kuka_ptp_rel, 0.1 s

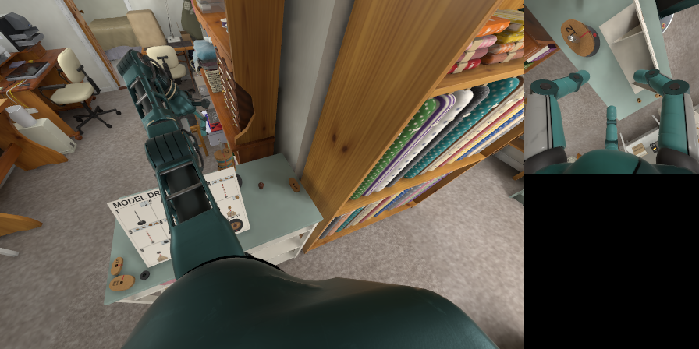R joints -6 81 36 -38 -108 -131, 650 -1 1124, -22 0 -98, -45 89 10, 75, tips 0 -46 153, 40 23 153, -40 23 153. Torso joints 655. Base. Head -24 52. Camera 99 -29 1543, 56 -25 -79, -41 -91 0

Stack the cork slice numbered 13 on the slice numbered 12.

PTP_REL {A1 -1.73, A2 0.48, A3 -1.54, A4 1.78, A5 0.39, A6 4.72}
GRIP(66.6)
